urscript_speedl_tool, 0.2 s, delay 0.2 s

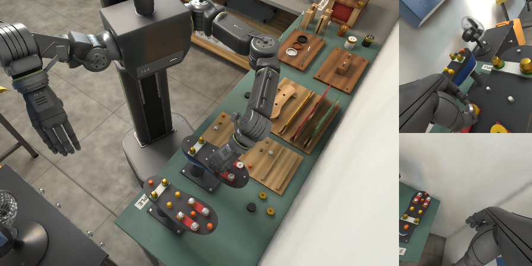R -285 539 361, 0 100 0, 52 0 -85, 81, tips 13 -10 103, 18 89 104, 3 90 105, -11 90 102, -24 88 86. L 71 817 416, 0 100 1, 87 0 50, 6, tips 14 -26 104, 14 -51 105, 5 -38 53, -8 -35 47, -18 -35 43. Base. Camera 1015, 1 83 55, 100 -2 0

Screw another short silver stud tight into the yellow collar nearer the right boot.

speedl(in_tool([0.002, -0.002, -0.001, 0.00, 0.00, 0.00]), a=5) # right
rq_move(0) # right
set_thumb([0.000, 0.000, 0.000]) # right
set_index([0.000, 0.000, 0.000]) # right
set_middle([0.000, 0.000, 0.000]) # right
set_ring([0.000, 0.000, 0.000]) # right
set_little([0.000, 0.000, 0.000]) # right
speedl(in_tool([0.000, 0.004, 0.000, -0.01, -0.01, -1.94]), a=5) # left
rq_move(228) # left
set_thumb([0.000, 0.012, 0.003]) # left
set_index([-0.004, -0.019, 0.004]) # left
set_middle([0.000, 0.000, 0.000]) # left
set_ring([0.000, 0.000, 0.000]) # left
set_little([0.000, 0.000, 0.000]) # left
set_base([0.000, 0.000, 0.00])
